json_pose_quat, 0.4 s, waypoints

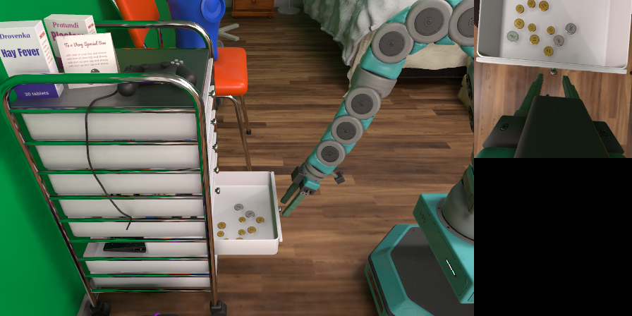R 512 -114 327, 44 -1 -90, -1 -100 0, 40. Camera 649 612 1064, 0 -79 -61, -100 0 0
{"arm": {"position": [0.512, -0.114, 0.327], "rotation": [0.003, 0.975, -0.003, 0.224], "gripper": 0.040}}

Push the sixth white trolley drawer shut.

{"arm": {"position": [0.512, -0.113, 0.319]}}
